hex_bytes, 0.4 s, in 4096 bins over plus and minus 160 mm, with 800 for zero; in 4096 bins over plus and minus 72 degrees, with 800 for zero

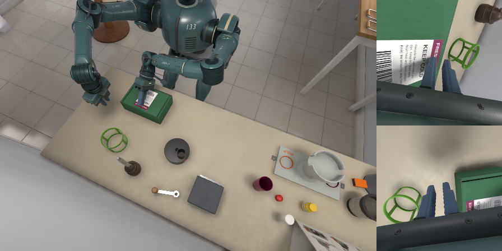R -364 674 423, -9 99 11, 34 -7 94, 14. L -223 736 455, -30 71 -64, -30 -71 -64, 12. Base. Camera 1612, 1 91 41, 100 -1 0

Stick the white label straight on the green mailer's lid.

800800800800800800DE58046896E1800800800E32800800800
